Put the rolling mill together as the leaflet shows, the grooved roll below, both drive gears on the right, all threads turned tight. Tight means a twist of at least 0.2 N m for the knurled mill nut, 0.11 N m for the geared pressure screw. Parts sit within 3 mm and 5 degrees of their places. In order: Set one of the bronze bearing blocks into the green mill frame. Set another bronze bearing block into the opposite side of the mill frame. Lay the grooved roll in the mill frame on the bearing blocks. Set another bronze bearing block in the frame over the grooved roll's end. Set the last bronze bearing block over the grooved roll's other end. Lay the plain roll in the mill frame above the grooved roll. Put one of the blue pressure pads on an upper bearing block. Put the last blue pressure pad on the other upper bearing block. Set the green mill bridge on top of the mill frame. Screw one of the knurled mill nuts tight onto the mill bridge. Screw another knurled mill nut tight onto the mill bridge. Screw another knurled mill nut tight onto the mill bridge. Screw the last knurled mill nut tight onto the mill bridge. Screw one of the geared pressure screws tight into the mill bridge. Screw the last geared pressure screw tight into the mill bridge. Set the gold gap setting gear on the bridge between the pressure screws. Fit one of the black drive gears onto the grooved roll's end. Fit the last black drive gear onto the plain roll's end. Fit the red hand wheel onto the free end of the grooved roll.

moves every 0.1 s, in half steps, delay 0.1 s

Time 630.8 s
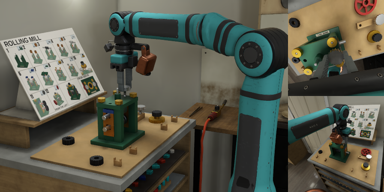C515 R480594631500600500553500585038

hold
hold
R502496498500498500510
R502496498500498500509
hold
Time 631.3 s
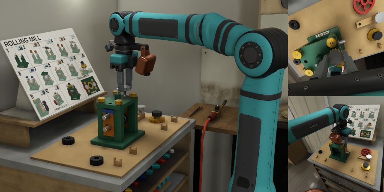C515 R480594631500600500555500584043

R500500498
R500500498500484500500
R500498498500442500500
R502498498500400500500
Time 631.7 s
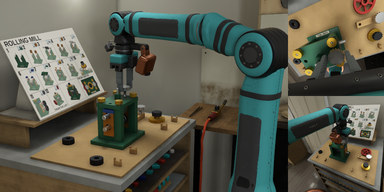C515 R480594631500600500550500586047

R502498498500374500500
R502498498500366500500
R502496498500366500500
R502496498500366500500
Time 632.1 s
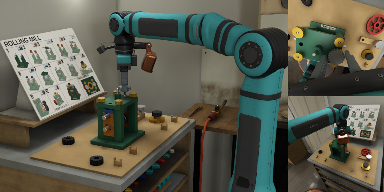C515 R480594631500600500490500599047

R502498498500366502500
R502498498500366502500
R502498498502366502500
R502498498502366500500
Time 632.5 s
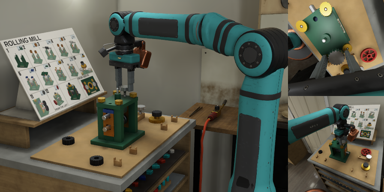C515 R480594631500600499421500561047

R502498498502366500500
R502498498500366500500
R502498498500366500500
R502496498500364500500
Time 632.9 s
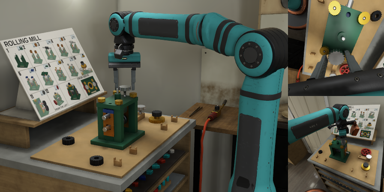C515 R480594631500600500401500485047

R502498498500364500500
R502498498500366500500
R502498498500366500500
R500496498500366502500
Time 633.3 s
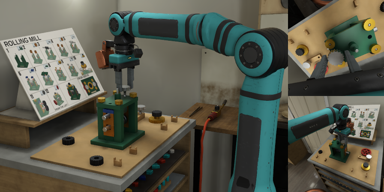C515 R480594631500600500443500418047

R500496500500366500500
R502498500500366500500
R502498498500366500500
R502498498500366500500
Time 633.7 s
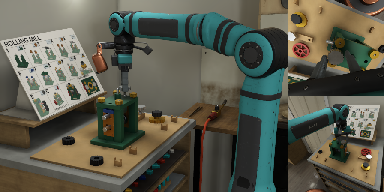C515 R480594631500600501520501402047

R502498498500366500500
R502498498500366500500
R502498498500366498500
R502498498500366498500
